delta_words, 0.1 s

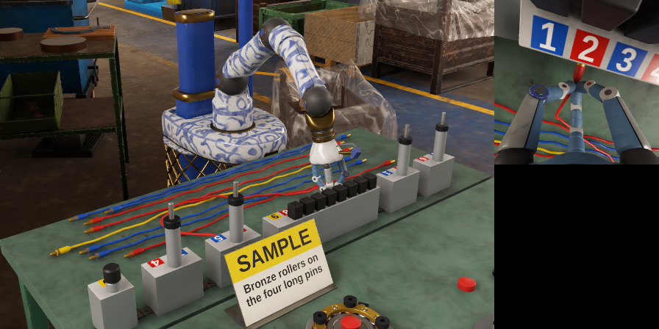R 219 707 1409, 18 98 -11, -91 12 -39, 0, tips 0 -11 145, 6 3 145, -5 2 143. Base. Camera 764, 0 40 91, 100 1 0

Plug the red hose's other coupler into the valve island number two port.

R left 1 up 1 away 1 tipaway 0 open 27t500489501i513507501m485510504 B500500500
